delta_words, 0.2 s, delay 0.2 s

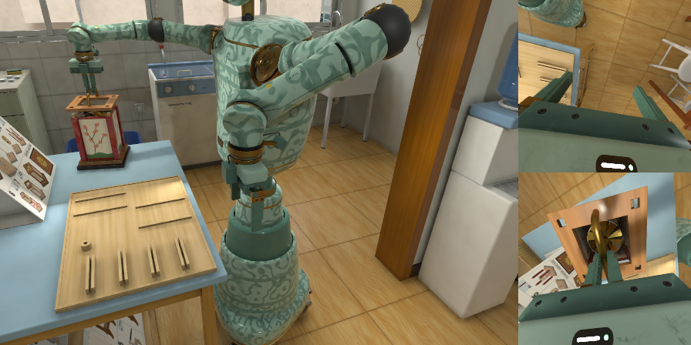R -668 405 1406, -2 100 0, 99 2 17, 11. L -22 427 618, -1 100 1, 39 1 -92, 110. Base. Camera 717, 1 48 88, 100 -2 0

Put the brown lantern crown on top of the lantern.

R right 1 down 5 tipaway 0 close 11 L right 0 B500500500
